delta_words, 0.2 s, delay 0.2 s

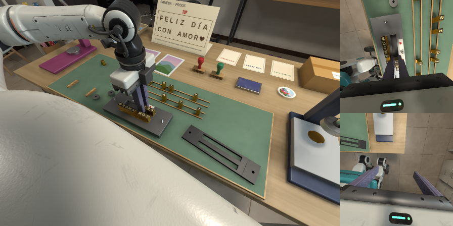R 390 139 -104, 0 100 0, 82 0 -57, 128. L -92 367 306, 0 100 0, 47 0 88, 13. Base. Head 35 53. Camera 1178, 0 80 60, 100 0 0

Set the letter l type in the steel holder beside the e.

R right 0 L right 2 down 3 near 2 tipaway 0 close 6 B500500500
